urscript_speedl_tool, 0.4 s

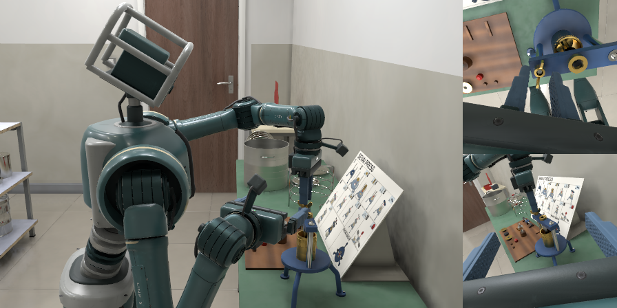R 84 332 842, 47 7 88, 88 3 -48, 110. L 192 412 1120, 0 100 0, -42 0 -91, 26. Base. Camera 655, 0 26 97, 100 0 0

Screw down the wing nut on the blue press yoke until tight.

speedl(in_tool([0.000, 0.000, 0.000, 0.00, 0.00, 0.00]), a=5) # right
rq_move(0) # right
speedl(in_tool([0.000, 0.002, 0.030, 0.00, 0.00, -0.05]), a=5) # left
rq_move(195) # left
set_base([0.000, 0.000, 0.000])
